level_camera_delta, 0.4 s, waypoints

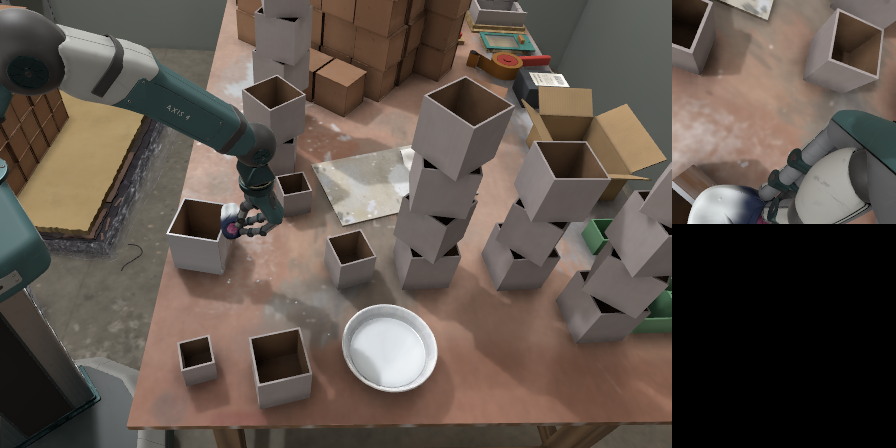R -127 792 695, -60 80 7, 80 60 -9, 0, tips 11 35 124, 23 45 124, 5 49 126. Base. Camera 1709, 6 74 67, 100 -8 0

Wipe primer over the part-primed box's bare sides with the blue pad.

R496554510500500500500t505518494i496492497m500493496 B500500500
